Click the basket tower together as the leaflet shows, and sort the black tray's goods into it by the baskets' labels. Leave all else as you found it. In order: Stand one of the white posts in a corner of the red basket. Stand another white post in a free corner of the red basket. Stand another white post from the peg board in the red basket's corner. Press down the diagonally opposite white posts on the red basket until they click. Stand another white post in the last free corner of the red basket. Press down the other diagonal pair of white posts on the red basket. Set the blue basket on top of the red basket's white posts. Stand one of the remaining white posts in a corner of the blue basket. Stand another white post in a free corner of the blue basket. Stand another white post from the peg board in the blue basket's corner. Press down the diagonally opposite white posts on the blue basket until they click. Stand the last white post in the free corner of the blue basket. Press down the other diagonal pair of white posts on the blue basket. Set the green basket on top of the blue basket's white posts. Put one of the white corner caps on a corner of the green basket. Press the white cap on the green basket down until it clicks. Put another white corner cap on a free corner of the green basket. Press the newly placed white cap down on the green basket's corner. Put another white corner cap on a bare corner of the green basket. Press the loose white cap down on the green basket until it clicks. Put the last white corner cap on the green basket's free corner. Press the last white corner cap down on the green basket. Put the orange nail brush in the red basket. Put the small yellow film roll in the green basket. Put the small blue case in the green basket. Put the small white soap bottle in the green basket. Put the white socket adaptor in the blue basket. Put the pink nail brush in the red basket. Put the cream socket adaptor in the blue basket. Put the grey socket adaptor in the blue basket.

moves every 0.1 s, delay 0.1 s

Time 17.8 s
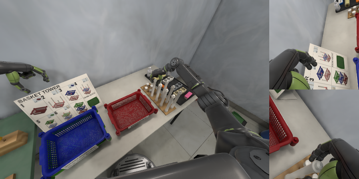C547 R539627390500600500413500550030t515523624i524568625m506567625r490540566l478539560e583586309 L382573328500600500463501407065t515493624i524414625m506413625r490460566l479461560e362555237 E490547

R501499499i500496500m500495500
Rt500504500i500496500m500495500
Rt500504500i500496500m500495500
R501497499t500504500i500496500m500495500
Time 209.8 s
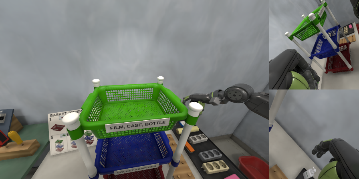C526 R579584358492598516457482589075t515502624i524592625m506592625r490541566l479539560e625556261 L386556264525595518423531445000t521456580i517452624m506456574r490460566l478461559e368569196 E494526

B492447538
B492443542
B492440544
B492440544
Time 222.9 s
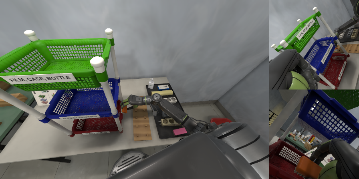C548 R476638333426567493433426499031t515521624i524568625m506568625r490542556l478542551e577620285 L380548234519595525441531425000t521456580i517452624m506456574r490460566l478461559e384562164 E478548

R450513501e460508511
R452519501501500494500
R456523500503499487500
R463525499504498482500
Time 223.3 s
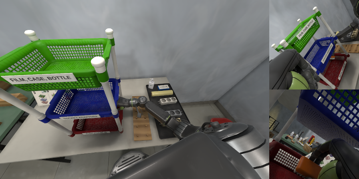C548 R453645333426566492433425500031t515521624i524568625m506568625r490542556l478542551e559625290 L380548235519595525441531425000t521456580i517452624m506456574r490460566l478461559e384562164 E478548

R470525500504498478500
R475526500504498477500
R479526500504498479500
R486524501503499485500
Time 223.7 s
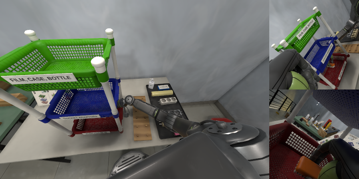C548 R439657333450586494414449493031t515521624i523568625m506568625r490542556l478542551e547619302 L381548235519595524441531425000t521456580i517452624m506456574r490460566l478461559e385562164 E478548

R492519501502500491500
R497510499501500496500
R500502499501500499500
R502499500
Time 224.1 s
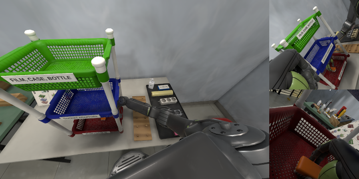C548 R435666333464593496407464491031t515521624i524568625m506568625r490542556l478542551e539617305 L381548235519595524441531425000t521456580i517452624m506456574r490460566l478461559e385562163 E478548

hold
hold
hold
R500498499
hold
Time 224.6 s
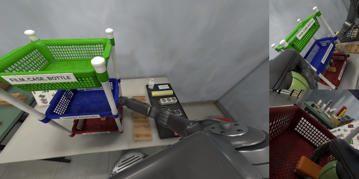C548 R435666333464593497407464491031t515521624i524568625m506568625r490542556l478542551e539617305 L381548235519595524441531425000t521456580i517452624m506456574r490460566l478461559e385562163 E478548

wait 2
R501498500t501508499i500496499m500496499
Rt500501500i500499500m500499500
R501498500t500498500i500502500m500502500
R501498500t500496500i500505500m500504500
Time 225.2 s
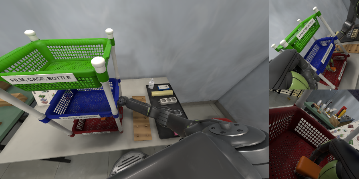C548 R435666333464593497407464491033t515520625i524568625m506568626r490542556l478542551e539617305 L381548235519595524441531425000t521456580i517452624m506456574r490460566l478461559e385562163 E478548

R501497500t500491500i500513500m500513500r500499502l500499501
R502494500499500501500t500484500i500518500m500518500r500498506l501497503
R506485499494503503500t500489500r500499505l501498505
R511477498489506507500t500495500
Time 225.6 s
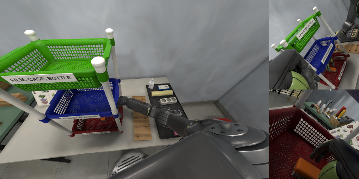C548 R435664333464593496407464491054t515511625i524580626m506580626r490541558l478540552e540617305 L381548235519595524441531425000t521456580i517452624m506456574r490460566l478461559e385562164 E478548

R516476498484509510500i500502500m500502500r500500502l500500502
R518479497480510512500r500500502l500500502
R519481497478511512500r500500502
R520481497478511511500r500500502l500500502
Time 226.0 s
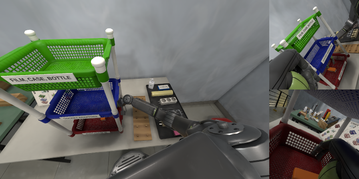C548 R440655332450585481413452512067t515506625i524587625m506588626r490540562l478539556e549619301 L381548235519595524441531425000t521456580i517452624m506456574r490460566l478461559e385562163 E478548

R523480497478511511500r500500502
R528478497479511511500r500500502l500500502
R542477499486508510500r500500502e538502480
R554478502496504508500l501500501e543496481
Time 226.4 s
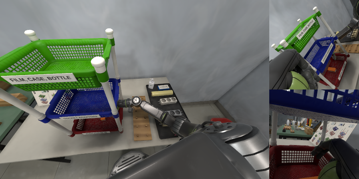C548 R450645330433566466427447543067t515506625i524587625m506588626r490540565l478539558e559623293 L381548235519595524441531425000t521456580i517452624m506456574r490460566l478461559e385562164 E478548

R554484505510498505500l501500501e537493486
R547492506521493501500
R537498507525492498500
R529501508526492496500
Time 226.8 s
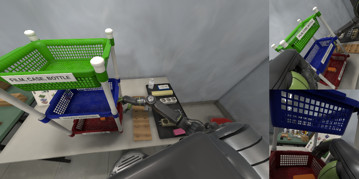C548 R471638332428564473431438536067t515506625i524587625m506588626r490540566l479539560e575620287 L380548235519595525441531425000t521456580i517452624m506456574r490460566l478461559e384562164 E478548

R525504507526491496500
R525505508524493495500
R532506512514503491500
R539506517504513488500
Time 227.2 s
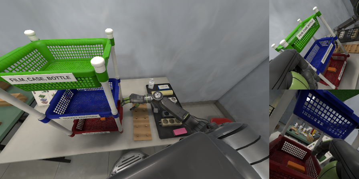C548 R484640336435575492424435503067t515506625i524587625m506588626r490540566l479539560e582617286 L380548234519595525441531425000t521456580i517452624m506456574r490460566l478461559e384562164 E478548

R540505520498517486500
R536503522494518485500e531470507
R533503524493519485500
R534503526492519485500
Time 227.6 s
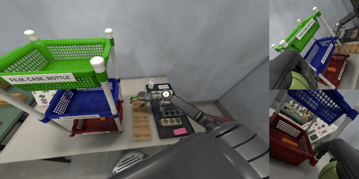C548 R501642345452588505415452521067t515506625i524587625m506588626r490540566l479539560e595607286 L380548234519595525441531425000t521456580i517452624m506456574r490460566l478461559e384562164 E478548

R535503527492520486500
R537503529492521488500
R539505529493522491500
R542506531496524494500
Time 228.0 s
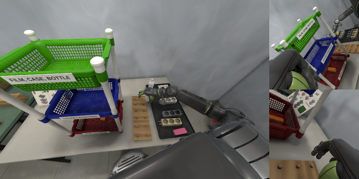C548 R517644356473596505418474551067t515506625i524587625m506588626r490540566l479539560e603596290 L380548234519595525441531425000t521456580i517452624m506456574r490460566l478461559e384562164 E478548

R544506531499525498500
R544505530502525501500
R543504529504525501500
R543503529505525500500e495518483
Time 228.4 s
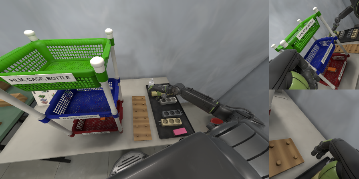C548 R536647370480597512441478578067t515506625i524587625m506588626r490540566l479539560e606593287 L380548234519595525441531425000t521456580i517452624m506456574r490460566l478461559e384562163 E478548

R543502530504525498500
R541505530502525496500
R533515526499524495500
R524523519496521495500
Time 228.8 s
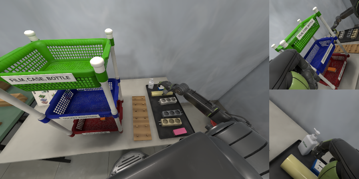C548 R555648384489597523473475593067t515506625i524587625m506588626r490540566l479539560e602602283 L380548234519595525441531425000t521456580i517452624m506456574r490460566l478461559e384562164 E478548

R512517510497513496500
hold
R499500500
hold
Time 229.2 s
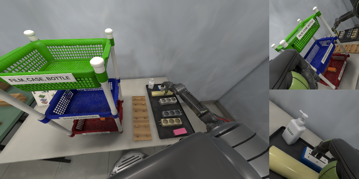C548 R562655388498598521491479597067t515506625i524587625m506588626r490540566l479539560e594609284 L380548234519595524441531425000t521456580i517452624m506456574r490460566l478461559e384562163 E478548

hold
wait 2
R499500500
hold
hold
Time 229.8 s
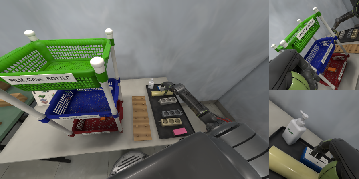C548 R562655388498598521491479597067t515506625i524587625m506588626r490540566l479539560e594609284 L380548234519595525441531425000t521456580i517452624m506456574r490460566l478461559e384562163 E478548

R500500500
hold
R500508501t500503500i500495500m500495500
R499522503500498501500
R498528503i500495500m500495500
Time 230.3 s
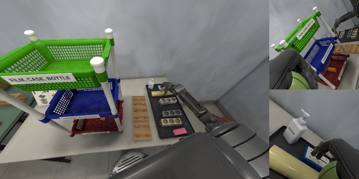C548 R562658389498598521491479597063t515507625i524585625m506585626r490540566l479539560e593610284 L380548234519595525441531425000t521456580i517452624m506456574r490460566l478461559e384562164 E478548

R499524501500499500500t500503500i500495500m500495500
R500516500t500503500i500495500m500495500
Ri500495500m500494500
Rt500503500i500495500m500494500
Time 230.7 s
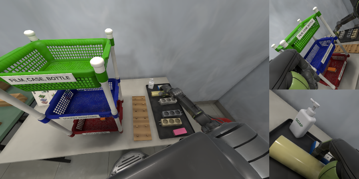C548 R561667389497598520489479597053t515511625i524579625m506579626r490540566l479539560e590612285 L380548234519595525441531425000t521456580i517452624m506456574r490460566l478461559e384562163 E478548

R500499500t500504500i500495500m500494500
Ri500495500m500494500
Rt500504500i500495500m500494500
Rt500505500i500495500m500499500
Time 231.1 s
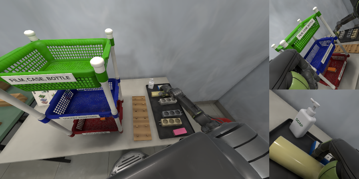C548 R561667389497598521489479597044t515514625i524573625m506573626r490540566l479539560e590612285 L380548234519595525441531425000t521456580i517452624m506456574r490460566l478461559e384562163 E478548

Rt500502500i500499500m500498499
Rt501508499i500498499m500496498r500500499l500500499
Rt501513498i499495499m500493498r500500497l500500497
Rt501516497i499493498m500492497l501500497
Rr500500497
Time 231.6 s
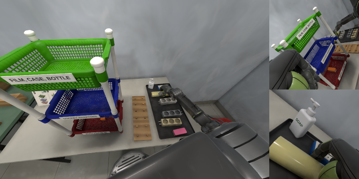C548 R561667389497598521489479597042t515515625i524572625m506572625r490540565l479539559e590612285 L380548234519595525441531425000t521456580i517452624m506456574r490460566l478461559e384562163 E478548

Rt501515497i499491498m500490497r500500497l501501498
R501499500m500491498l500500498
Rt501516498r500500497l500500498
Ri499493499r500500497l500500498
R501499500
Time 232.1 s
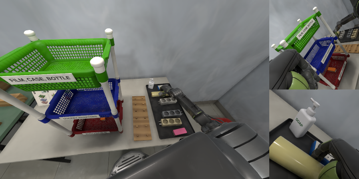C548 R561667389497598521489479597040t515515624i524571625m507571625r490540561l479539555e590612285 L380548234519595525441531425000t521456580i517452624m506456574r490460566l478461559e384562163 E478548

Rr500501497l500501498
R501498500
R501492500
R500483500r500501499l500501499
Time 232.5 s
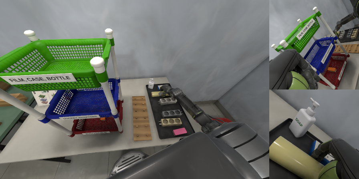C548 R562667389497598520489479597041t515515625i523571625m507570625r490541557l479540552e590612285 L380548234519595524441531425000t521456580i517452624m506456574r490460566l478461559e384562163 E478548

R498470499500498500500
R495459497500497500500
R491449494500495500500t500517497i500493499r499501499l500501499
R486443491500494500500
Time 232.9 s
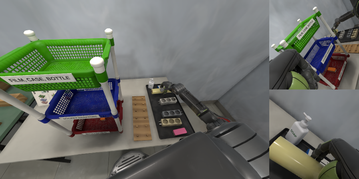C548 R560652388497598521486479597041t515515625i523571625m507570625r490542557l478541552e594608285 L380548234519595524441531425000t521456580i517452624m506456574r490460566l478461559e384562163 E478548

R483441490500494500500
R481440490500494500500
R479441490499493500500
R478441490499493500500
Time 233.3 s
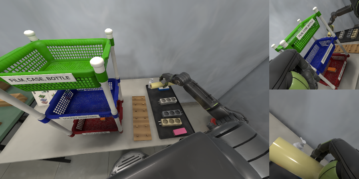C548 R552627384495598521477479595040t514515625i524571626m507571626r489542556l478542551e601599288 L380548234519595524441531425000t521456580i517452624m506456574r490460566l478461559e384562163 E478548

R478441489500494500500
R477441489500494500500
R477442490500494500500
R477442490500493500500
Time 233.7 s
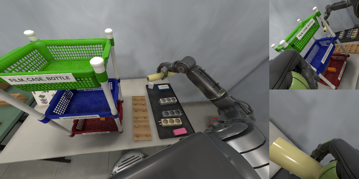C548 R542601380494598520468479592040t514515625i524571626m507571626r489542556l478542551e603590297 L380548234519595524441531425000t521456580i517452624m506456574r490460566l478461559e384562163 E478548

R476442490500493501500
R476443490500494501500t502517498r500501500
R474443489500494500500
R474442489500494500500
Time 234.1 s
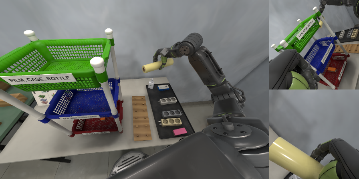C548 R531576375491598519460479589040t515515625i524571626m507571626r490543556l478542551e596582310 L380548234519595524441531425000t521456580i517452624m506456574r490460566l478461559e384562163 E478548

R473443489500494500500
R472443487500494500500e469467531
R470445485500493501500e478456523
R468447483501493501500e484447516
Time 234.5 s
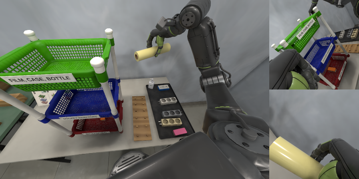C548 R518552370490598518451480585040t515515625i524571626m507570626r490543556l478542551e583570325 L380548234519595524441531425000t521456580i517452624m506456574r490460566l478461559e384562163 E478548

R467449480501494500500e483447512 Le500501500
R465452477501494501500e479451509
R461457474500494501500e478453505
R458464470500494501500e474457503
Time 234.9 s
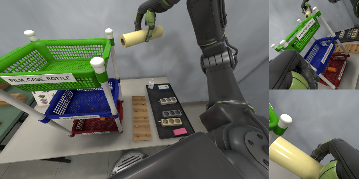C548 R502532361488598517443480580040t515515625i524571626m507570626r490543556l478542551e574548331 L380548234519595524441531425000t521456580i517452624m506456574r490460566l478461559e384562163 E478548

R456472466501493501500e473463501
R455481464501493501500e468471501
R454489462500494500500e465477501
R454495461500494500500e468477498
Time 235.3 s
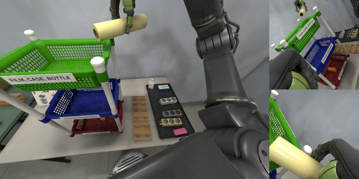C548 R481521346487598516436479574040t515515625i524571626m507570626r490543556l478542551e562531332 L380548234519595524441531425000t521456580i517452624m506456574r490460566l478461559e384562163 E478548

R454500462500493501500e468481497
R455504465500493501500e464488498
R458506473500494501500
R465506483500495501500
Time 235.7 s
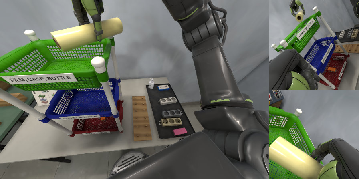C548 R460523331485598515429479567040t515515625i524571626m507570626r490543556l478542551e547523331 L381548235519595524441531425000t521456580i517452624m506456574r490460566l478461559e384562164 E478548

R481504492
R496501498
hold
hold
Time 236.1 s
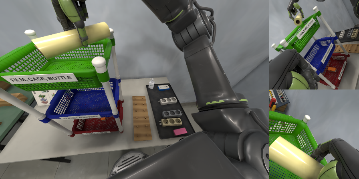C548 R453525328484598514427479565040t515515625i524571626m507570626r490543556l478542551e539523331 L381548235519595524441531425000t521456580i517452624m506456574r490460566l478461559e385562163 E478548

hold
hold
R501498498
hold
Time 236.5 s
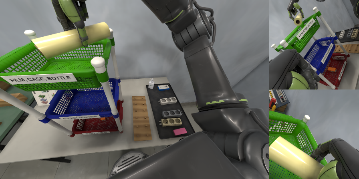C548 R453524328484598514427479565040t515515625i524571626m507570626r490543556l478542551e539523331 L381548235519595524441531425000t521456580i517452624m506456574r490460566l478461559e385562163 E478548

hold
hold
R493509499499497500500
R484521499499495500500
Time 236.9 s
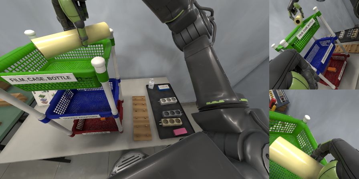C548 R452525327484598514426479564040t515515625i524571626m507570626r490543556l478542551e539523331 L381548235519595524441531425000t521456580i517452624m506456574r490460566l478461559e385562164 E478548

R485532500499494501500
R491538502499493501500
R500539502499493501500
R505534501499495501500
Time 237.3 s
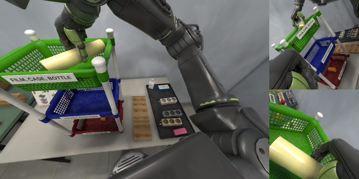C548 R446540328483598510420480557040t515515625i524571626m507570626r490543556l478542551e538532334 L381548235519595524441531425000t521456580i517452624m506456574r490460566l478461559e385562163 E478548

R505525500499497501500
R503518500e506510502
R502510499500499500500
R502502498
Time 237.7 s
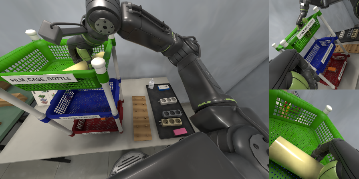C548 R447551328481598509418479554040t515516625i524571626m507571626r490543556l478542551e541541336 L381548234519595524441531425000t521456580i517452624m506456574r490460566l478461559e385562163 E478548

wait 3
Rt501512498i499494498m499493498
Rt500504500i500498500m500498500
R502498498t500499500i500501500m500501500
Rt500497500i500503500m500503500
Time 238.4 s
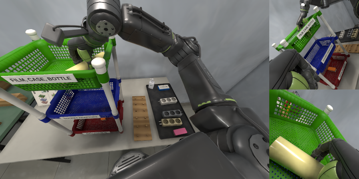C548 R447551328481598509418479553041t515516625i524572626m506572626r490543556l478542551e542541336 L381548234519595524441531425000t521456580i517452624m506456574r490460566l478461559e385562163 E478548

R502497498t500495500i500504500m500504500
R502493499t500485499i500518499m500518499r500498503l501498503
R502482499t500481499i499528498m500528497r500499503l501497504
R502471500t500486500i499520499m500520499r500498506l500499504
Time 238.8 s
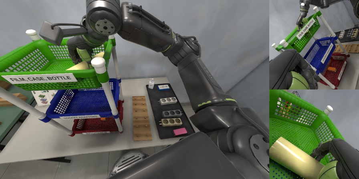C548 R447550328481598509418479553055t515510625i524580626m506580626r490543557l478542551e542541336 L381548234519595524441531425000t521456580i517452624m506456574r490460566l478461559e385562163 E478548

R504460504500502500500t500494500i500507500m500508500l500499502
R507454510500504500500m500499501l500500502
R517457525499506499500i500497500m500498500r500500502
R527465540499507499500r500500502l501500502
